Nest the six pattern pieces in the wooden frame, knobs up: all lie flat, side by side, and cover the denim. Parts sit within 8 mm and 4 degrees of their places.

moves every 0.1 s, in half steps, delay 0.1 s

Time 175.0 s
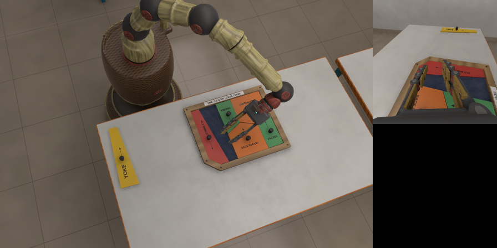C569 R559809359431556454444500583042e525727443

R386494483499504498500
R388494483501504497500
R388496483
R388498483502502499500
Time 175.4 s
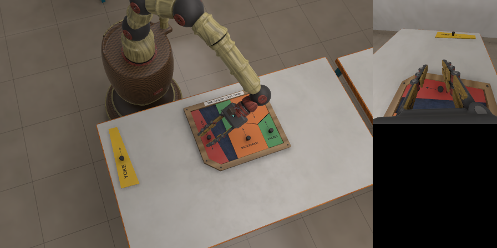C569 R535809355431557455446500584042e510718443

R388496483
R390496482500504500500
R388496483
R388498483502502499500
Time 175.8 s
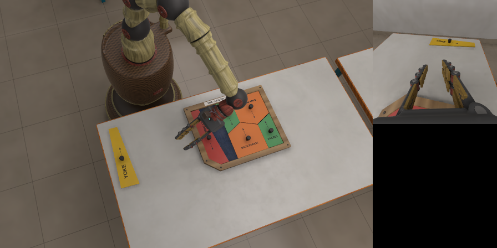C569 R512809351431558457447500585042e497712445

R388496483
R388498483500502500500
R390500482499504498500
R390502482
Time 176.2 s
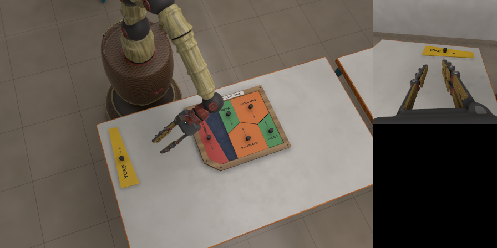C569 R488809348431559458448500585042e486708446

R390506482
R394514483500502500500
R404520486
R428526488500502500500
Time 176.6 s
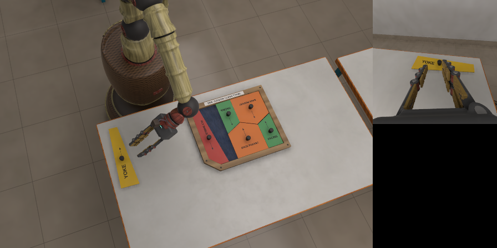C569 R465811344431560459449500586042e477706447

R453528493
R477522495
R491512499
R498502501500500500500
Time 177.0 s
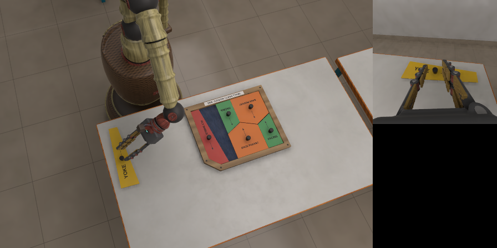C569 R454817342431560460450500587042e474708444

hold
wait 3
R501498502
R501498504
hold
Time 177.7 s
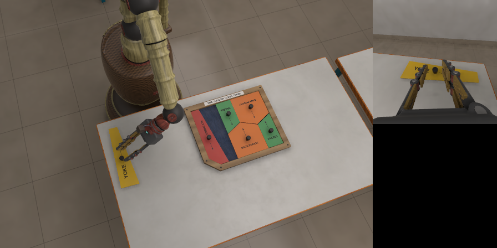C569 R454818342431560460450500587042e474708444

hold
hold
R495508498
R487518494498500501500
R481530490
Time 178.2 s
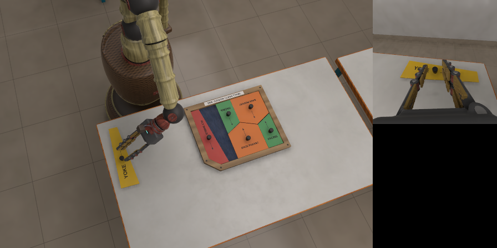C569 R454819342431560460450500587042e474708443

R480534490498500501488
R485526493
R490514497
R496504499
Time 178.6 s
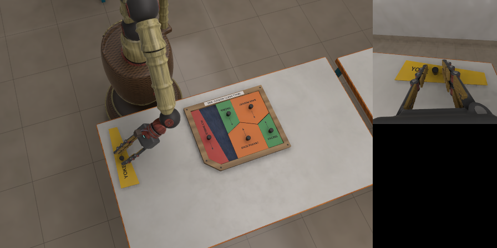C569 R450825340430559460450500587042e474712439

hold
hold
R499496503500500500469
hold
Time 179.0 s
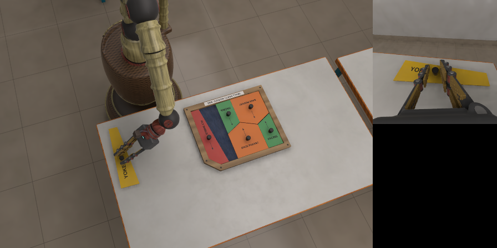C569 R450826339430559460450500587030e474712438

hold
hold
hold
hold
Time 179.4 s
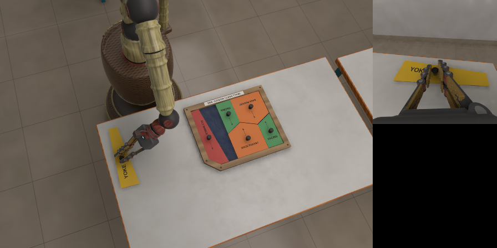C569 R450826339430559460450500587019e474712438

hold
hold
hold
hold
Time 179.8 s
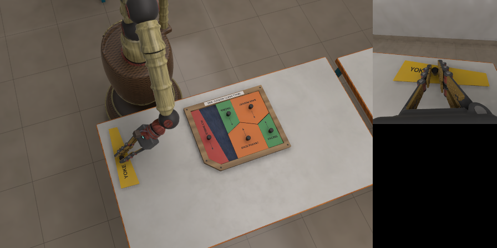C569 R450826339430559460450500587018e474712438

R501478502
R501460502
R501442502
R501436504500498500500
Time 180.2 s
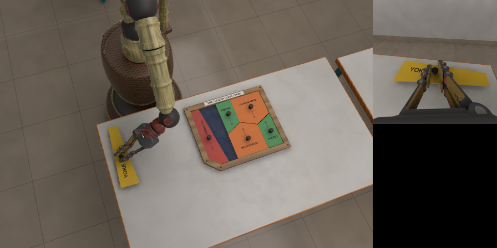C569 R450822339430559460450500587018e473711440

R511440507500490500500
R519452510501482502500
R530462513499474503500
R537472514500466500500
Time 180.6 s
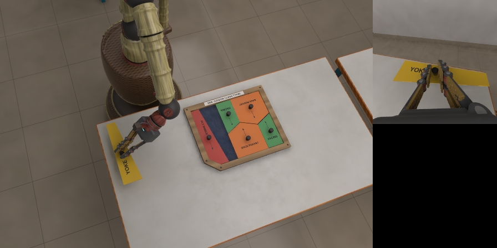C569 R453811341434559453442500582018e471705449

R540480518500462500500
R540486517500462500500
R542492517499462498500
R542494517501462497500
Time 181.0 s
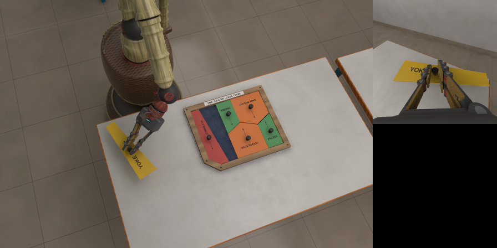C569 R461807344449558437422500563018e467701461

R540496517502462499500
R540496517500462500500
R540496517500462500500
R540496517500462500500
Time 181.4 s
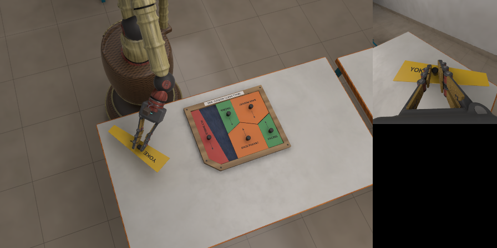C569 R470807347468559426408500539018e463700472

R540496516500462500500
R540496516499462498500
R540496516501462497500
R540496516502462499500
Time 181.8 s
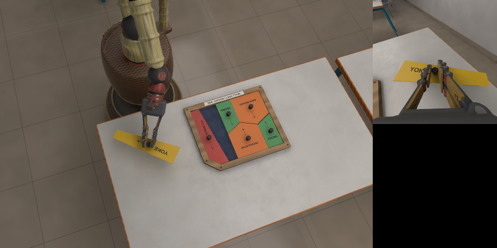C569 R479807350490559420401500513018e459701482

R539496514500460500500
R539496514500460500500
R540496516500462500500
R540494516499462498500
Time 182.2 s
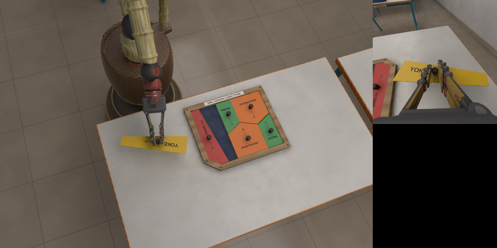C569 R488807353513560421401500484018e456707491

R539494514499462498500
R539494514500462500500
R541494513500462500500e503542508
R540496511499462498500
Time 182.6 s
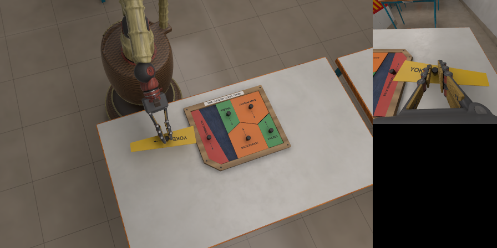C569 R497807357534560427409500458018e455721499

R540496511499460498500
R538492512497460499500
R539492514499462498500
R541494513499462498500
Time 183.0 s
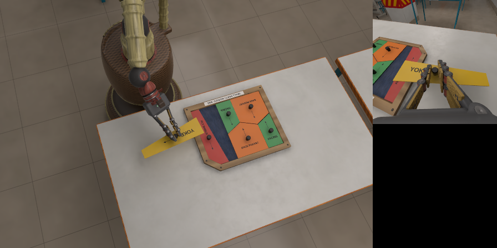C569 R506808359553560440425500434018e456727497

R542496511500462500500
R540496511500462500500
R540494511499462498500
R541496513499462498500
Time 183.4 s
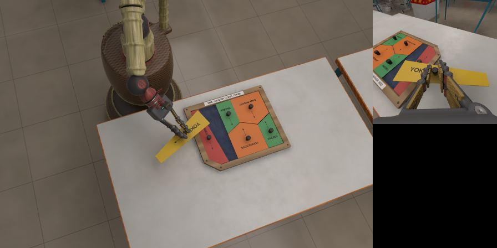C569 R515807362567560457446500416018e457728490

R541496513499462498500
R543496512499462498500
R543496512499462498500
R541496513500462500500
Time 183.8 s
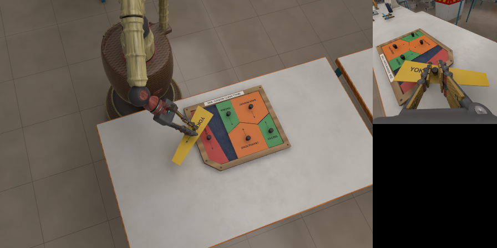C569 R524807365577560477472500404018e459728478

R541496513500462500500
R543496512499462498500
R543496514499462498500
R543496514499462498500
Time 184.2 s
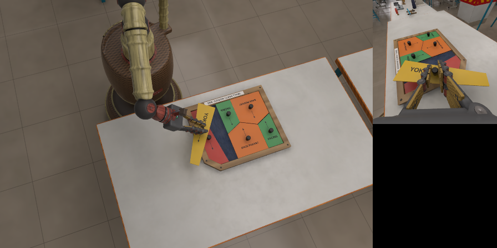C569 R533807367580560500499501400018e461729465

R543496514500462500500
R543500514500462500500
R543504514499462498500
R541508515499464498500
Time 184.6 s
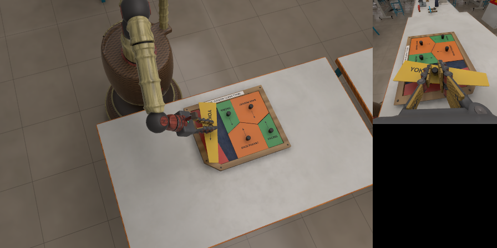C569 R542808370576560522528501404018e465731452

R539514514499466498500
R536518513499468498500
R527528510500476500500
R519532506500484500500
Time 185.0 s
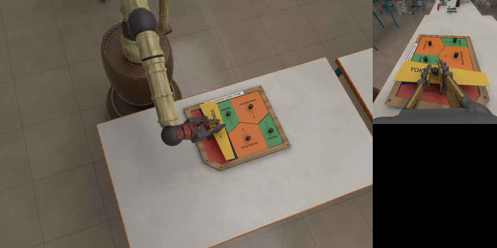C569 R551812372569560541550501414018e472735440

R508528506
R501520504
R497510503
R498504501
